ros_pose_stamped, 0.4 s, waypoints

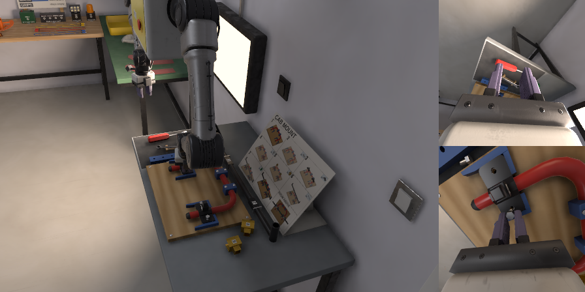R 48 -112 73, 8 29 -95, 96 -27 0, 13. L -37 321 207, 0 0 -100, 94 34 0, 34. Base. Camera -266 -1189 993, 31 75 -58, 94 -35 6
right_pose: {position: {x: 0.0480, y: -0.1119, z: 0.0730}, orientation: {x: -0.787, y: -0.598, z: -0.121, w: 0.094}}
right_gripper: {position: 0.0134}
left_pose: {position: {x: -0.0372, y: 0.3210, z: 0.2074}, orientation: {x: 0.577, y: 0.817, z: 0.000, w: 0.001}}
left_gripper: {position: 0.0342}
base: {forward: 0.0000, left: 0.0000, turn_left: 0.000}

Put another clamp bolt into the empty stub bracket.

right_pose: {position: {x: 0.0498, y: -0.1103, z: 0.0560}, orientation: {x: -0.787, y: -0.598, z: -0.121, w: 0.094}}
right_gripper: {position: 0.0004}
left_pose: {position: {x: -0.0370, y: 0.3210, z: 0.2074}, orientation: {x: 0.577, y: 0.817, z: 0.000, w: 0.001}}
base: {forward: 0.0000, left: -0.0001, turn_left: 0.000}
